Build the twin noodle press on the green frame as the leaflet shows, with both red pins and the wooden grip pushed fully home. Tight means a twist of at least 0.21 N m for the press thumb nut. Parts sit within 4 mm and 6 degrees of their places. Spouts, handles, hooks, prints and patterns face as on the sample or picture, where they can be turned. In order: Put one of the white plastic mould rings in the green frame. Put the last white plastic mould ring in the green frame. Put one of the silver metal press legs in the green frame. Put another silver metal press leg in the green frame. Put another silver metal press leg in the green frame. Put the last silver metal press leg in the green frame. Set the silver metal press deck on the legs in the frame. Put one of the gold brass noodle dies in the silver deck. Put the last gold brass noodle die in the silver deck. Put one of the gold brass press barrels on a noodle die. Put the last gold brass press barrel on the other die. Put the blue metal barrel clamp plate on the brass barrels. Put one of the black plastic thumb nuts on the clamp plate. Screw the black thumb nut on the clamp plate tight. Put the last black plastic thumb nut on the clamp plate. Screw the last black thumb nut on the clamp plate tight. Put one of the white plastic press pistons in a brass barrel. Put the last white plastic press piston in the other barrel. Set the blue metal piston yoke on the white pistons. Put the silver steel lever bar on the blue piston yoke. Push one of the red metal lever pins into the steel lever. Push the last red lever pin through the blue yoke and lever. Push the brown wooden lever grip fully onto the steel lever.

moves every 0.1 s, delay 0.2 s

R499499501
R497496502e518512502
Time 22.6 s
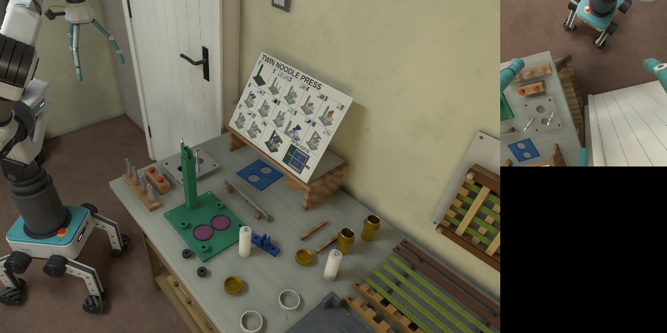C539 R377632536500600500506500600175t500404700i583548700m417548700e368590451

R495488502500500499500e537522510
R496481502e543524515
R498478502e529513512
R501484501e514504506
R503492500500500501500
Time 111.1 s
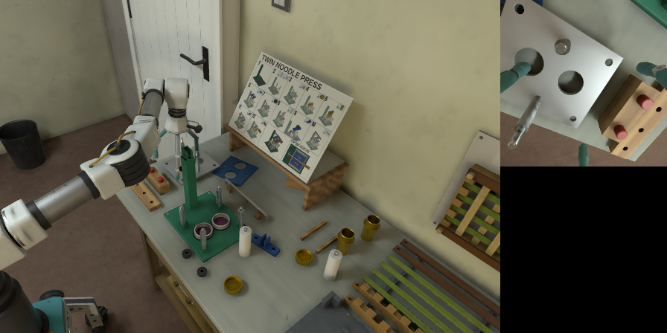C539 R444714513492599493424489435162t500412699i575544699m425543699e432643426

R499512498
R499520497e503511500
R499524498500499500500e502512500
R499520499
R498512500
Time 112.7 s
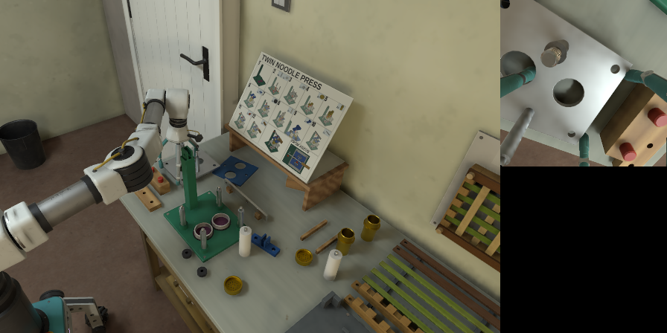C539 R444723512492599493425490435125t500426700i557535702m443534702e433647425

Rt500527501i486482499m513484499
Ri487482499m511483499
Ri488482500
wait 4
R499497499
hold
hold
hold
R499486500
R499474500
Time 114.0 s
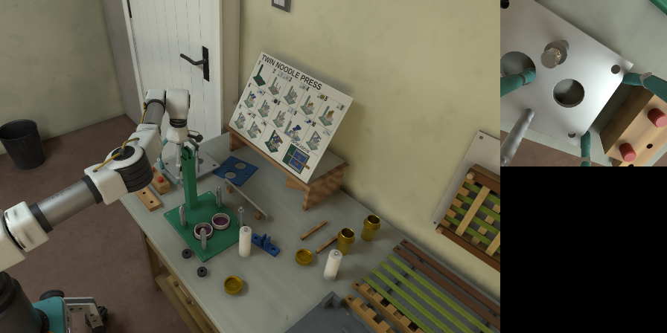C539 R444723512492599493425489435119t500427699i553534700m448533700e433647425

R499455500
R499441499e490472504
R499429499e486466507
R499426499e482466508
R498425499e478468512
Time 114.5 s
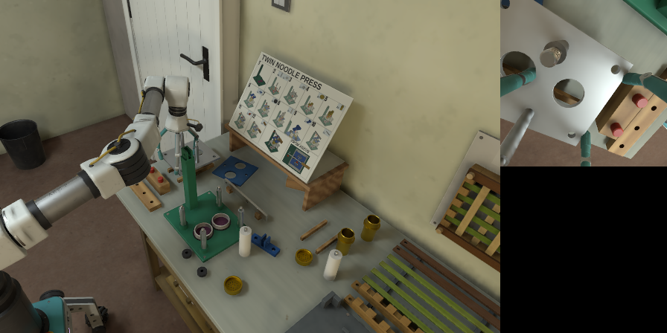C539 R444706512491599493425489435118t500427699i553534700m449533700e431639426

R498426498e474469513
R499427494e473468511
R499428487
R502432476
R503438466
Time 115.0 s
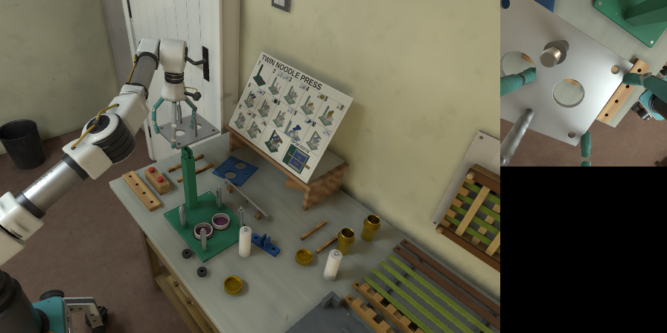C539 R444676510491599493425489435118t500427699i553534700m449533700e422625429

R506448453e517466457
R507458443e523462442
R508471435501501499500e527464428
R507482431e528473425
R508491430e527483426
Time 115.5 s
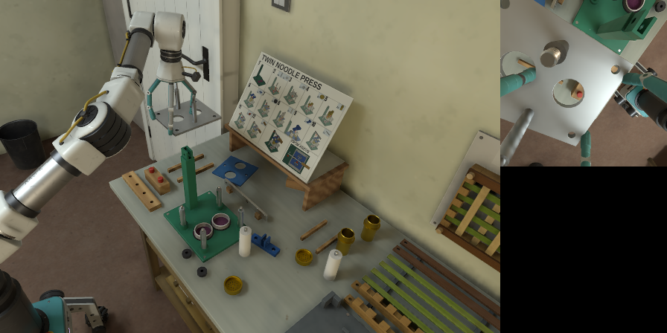C539 R447657494492599493425489435118t500427699i553534700m449533700e426613417

R509495429e525492428
R509496430e521498429
R510497430500500499500e516499432
R513497432e506494435
R519498435e502495441
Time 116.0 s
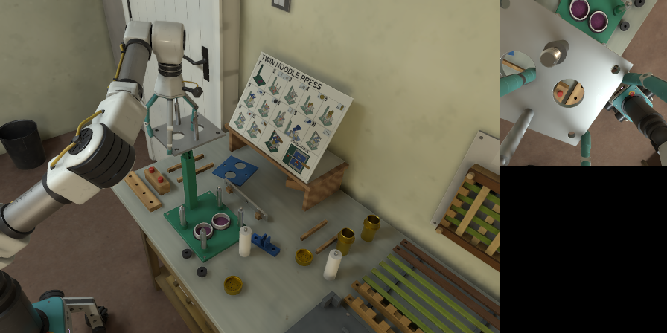C539 R453654462492599494424490435118t500427699i553534700m449533700e439605379

R529501443e504503452
R537507452e508512464
R536525467e513521475
R529544480e515526481
R518558490e516529485
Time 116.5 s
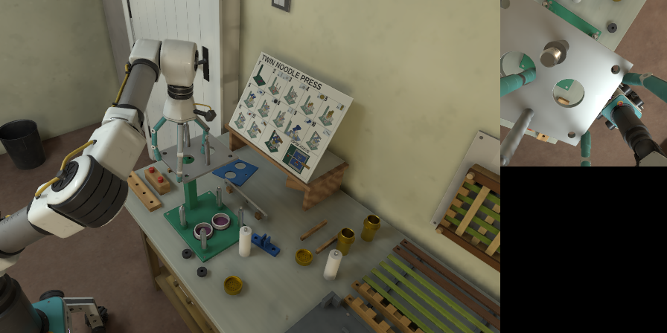C539 R467658439492599494424490435118t500427699i553534700m449533700e442607360

R510564495e515529487
R504566498e514529488
R500564499e514529490
R499552500e511524492
R498539500e507519495
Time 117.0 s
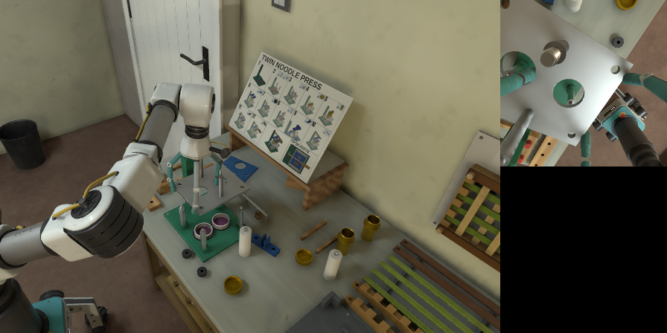C539 R472685437492599493425489435118t500427699i552534700m449533700e448618355

R499522501
hold
hold
hold
hold
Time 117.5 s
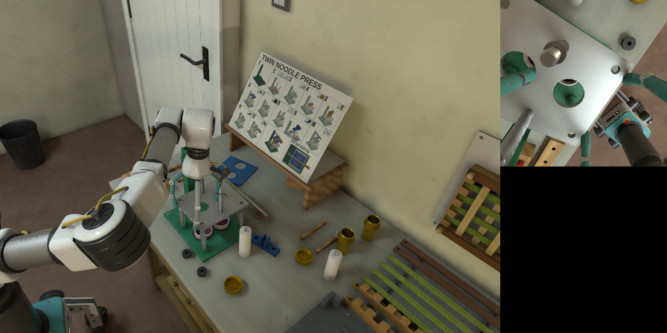C539 R472696437492599493425489435118t500427699i552534700m449533700e450622354

hold
R498501501501499498500
R497506502
R497508502
R498507502
R498506501
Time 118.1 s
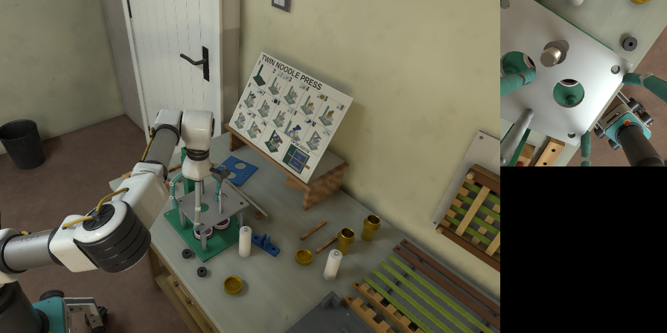C539 R472698437493600493425490435118t500427699i552534700m449533700e451624353

R498506501
R498506501
R499505501
hold
R499500500
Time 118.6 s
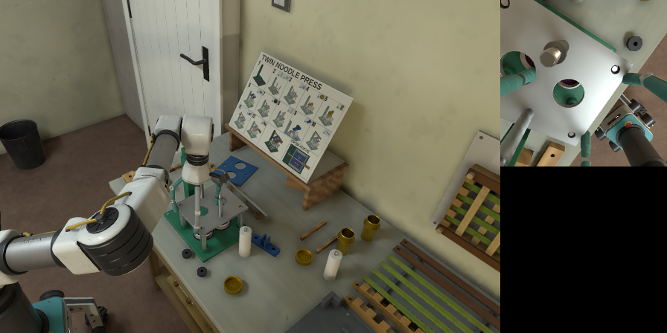C539 R472702437493600493425490435118t500427699i552534700m449533700e451625353

R498498500
hold
hold
hold
hold
hold
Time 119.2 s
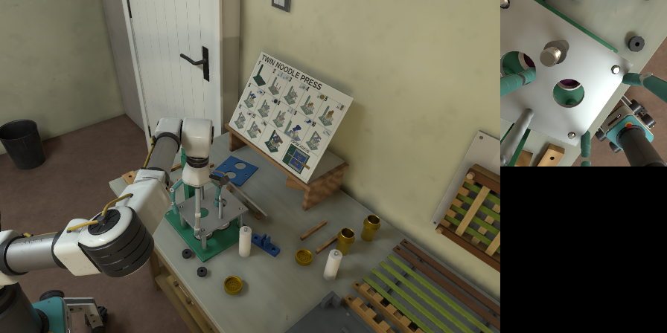C539 R472703437493600493425490435118t500427699i553534700m449533700e452626353

R498498501
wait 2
Rt500489500i514508499m487508500
Ri518510498m483510498
R499498501t500487499i521512496m479512496
R499501501t500489499i513507498m487507498
Rt500494500i504501501m494501501
Rt500499501i498497502m500497502
Rt500503501i496496501
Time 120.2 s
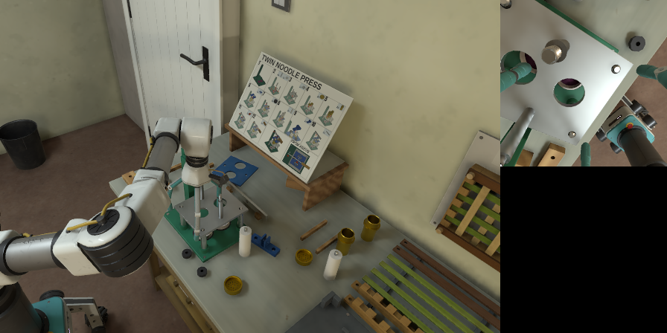C539 R472703437494600494425491434164t500410698i576547698m427546698e452626353

Rm502498501
R499498500i499498500
hold
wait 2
R498491500
R498483500e498494501
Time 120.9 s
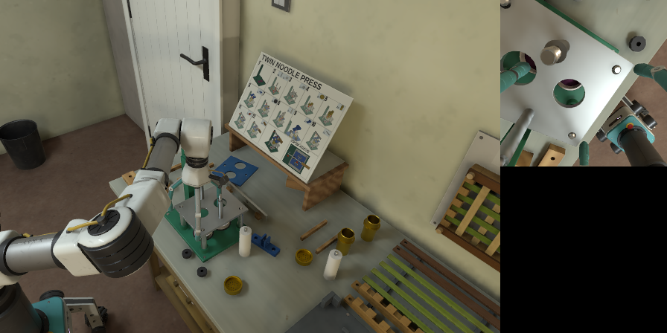C539 R472703437494600494425491434156t500412699i572542699m429542700e452626353

R498478500e496489502
R498478501e497491502
R499484501
hold
hold
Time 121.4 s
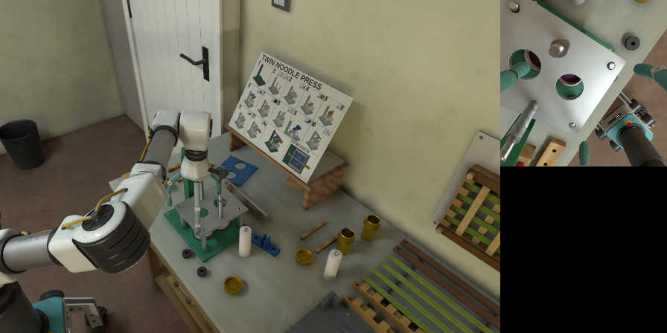C539 R472696437494600494425491434156t500412699i572542699m429542700e450623353

R498497500
hold
hold
R498490497t500507500i494497500m504497499
R495482491500501500500t500512500i490494500m509494499
R492479475501501499500t500513500i489493500m510494500
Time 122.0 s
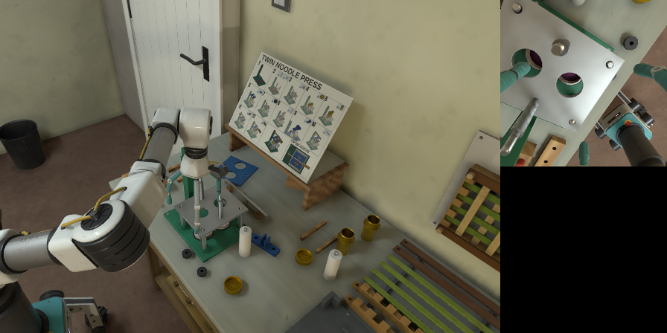C539 R472695437494600494425491434156t500412699i572542699m429542700e450622353

R491483459501502498500t500513500i489493500m511494500e490497458
R503490448501502498500t500513500i489494500m511493500e489504450
R518495444501502498500t500513500i489494500m511494500e490509453
R534498447501502499500t500513500i489494500m511493500e492513461
R543500450501502499500t500513500i489494500m511494500e495513471
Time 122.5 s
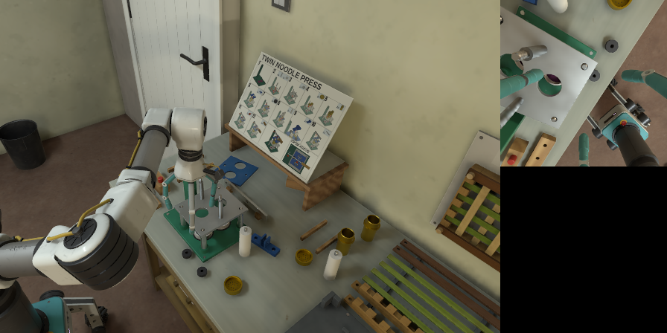C539 R472689424496600496423494436112t500436699i553531699m446531699e447622337

R546503454501502498500t500512500i489494500m511494500
R547509457501502498500t500512500i489494500m511494500
R544522460501502498500t500501500i498499500m502499500
R539534465501503497500t500512499i486492498m514492498e501521486
R529546473501503497500t500503500i498499500m502499500
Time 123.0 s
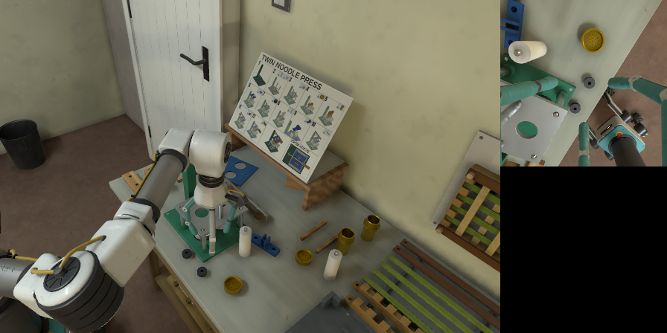C539 R491691404497600498422496438072t500456699i536521699m464521699e446628326

R520551482501502497500t500504501i500500501m501499501
R511547490501502498500i504502501
R505537495t500501500
R500521499
hold
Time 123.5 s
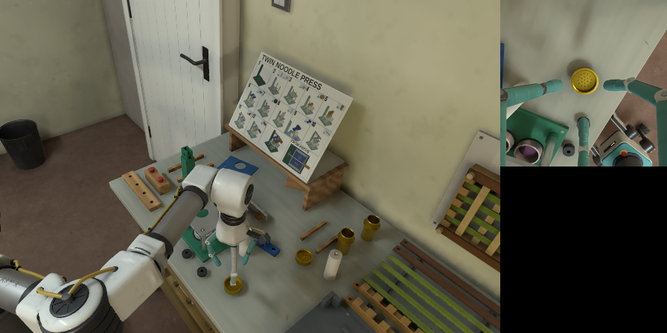C539 R502709395499600500420499441064t500461700i533519699m467519700e446636322

R498502501500500499500
R499499500
R499498500
hold
hold
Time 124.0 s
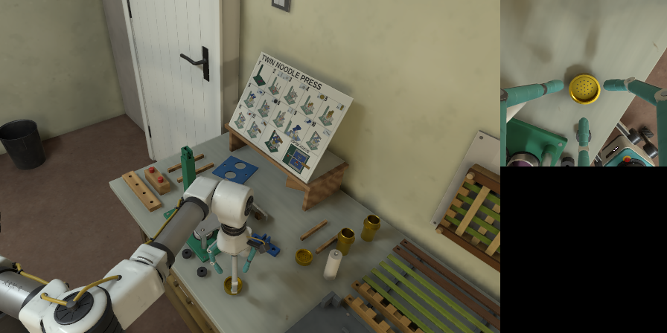C539 R502714395500600500419500441064t500462700i533519699m467519700e446638321

R499507500
R499516500e502505501
R499523499
R499522500
R499514500
R498507500
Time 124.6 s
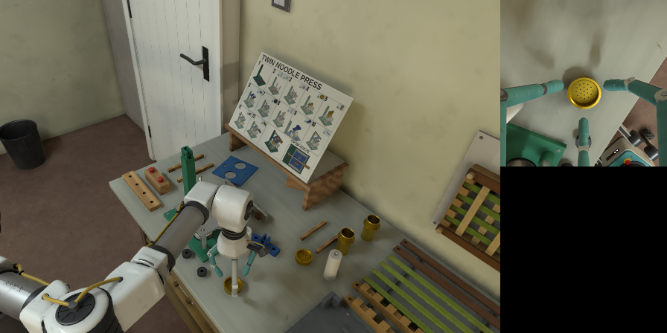C539 R502719395500600500419500441064t500462700i533519699m467519700e447640321

hold
hold
hold
R499499501t500503500i498499500m503498500
Rt500505500i496498500m505497500
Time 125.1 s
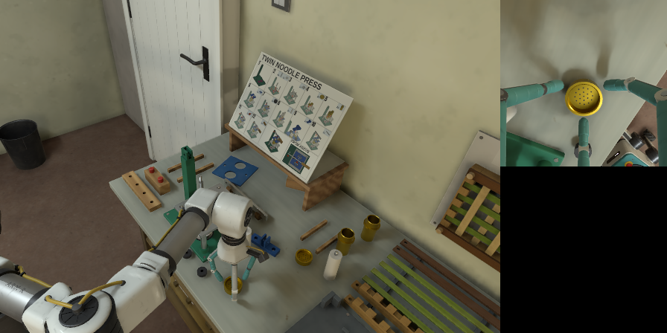C539 R502723395500600500419500441064t500462700i533519699m467519700e447641321

Rt500505500
Rt500505500i496497500m505497500
Rt500505500i496497500m505497500
Rt500505500i496497500m505497500
Rt500501500i499500500m501499500
Rt500507498i490495498m510494497
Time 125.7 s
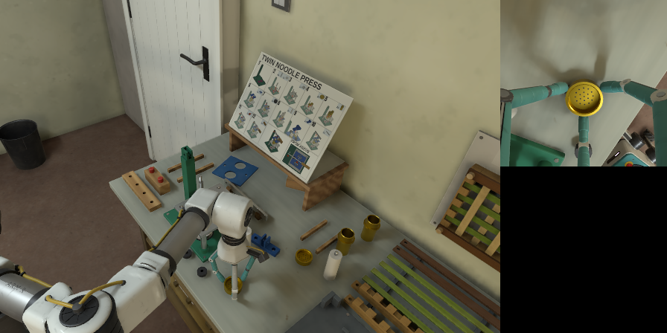C539 R502723395500600500419500441049t500470700i528516700m474515700e447641321

Rt500515496i481489495m519489494
Rt500520494i474485491m526485491
hold
hold
R499488500i476485492
